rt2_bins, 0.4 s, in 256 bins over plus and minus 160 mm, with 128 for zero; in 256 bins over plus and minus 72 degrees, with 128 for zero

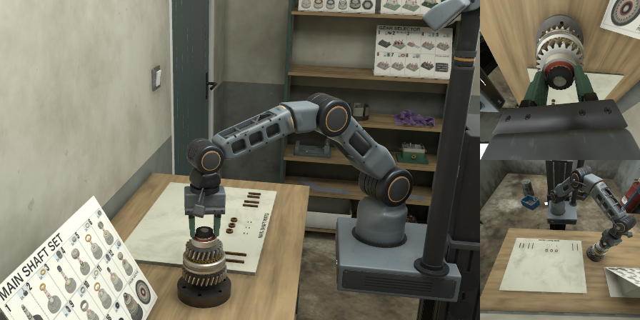R 517 318 179, 0 0 -100, 97 26 0, 47. Base. Camera 269 1510 793, 13 -93 -34, -99 -15 2

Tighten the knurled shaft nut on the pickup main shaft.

0 128 128 128 128 128 217 127 128 128 128
